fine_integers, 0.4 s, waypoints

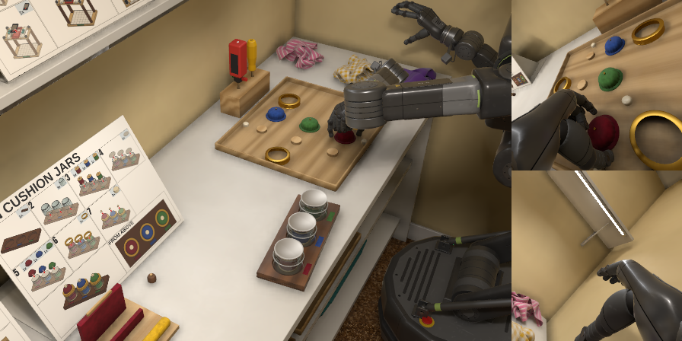R 411 -322 182, 89 -22 -41, 44 9 90, 96, tips 15 -12 123, 21 106 124, 4 106 125, -13 107 122, -28 104 102. L 438 102 23, 0 1 -100, -87 -49 0, 44, tips 15 -7 124, 15 -87 125, 6 -43 75, -10 -40 66, -22 -39 60. Base. Camera 44 1491 1025, 34 -70 -63, -90 -44 0
41118,-32208,18184,14973,14235,7175,9600,1495,-1209,12304,2111,10569,12422,395,10636,12531,-1254,10673,12161,-2816,10438,10221,43765,10225,2329,-27027,15905,24,4363,1517,-673,12421,1478,-8737,12532,621,-4336,7451,-1015,-4035,6596,-2168,-3904,5966,0,0,0

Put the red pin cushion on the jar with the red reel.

41109,-32166,18194,15062,14343,7196,9600,1492,-1200,12307,2112,10562,12425,393,10631,12533,-1256,10665,12164,-2816,10434,10224,43764,10217,2365,-27025,15907,26,3096,1516,-1613,12423,1480,-7768,12535,621,-4336,7251,-1033,-4055,6540,-2119,-3917,5831,13,-76,-7
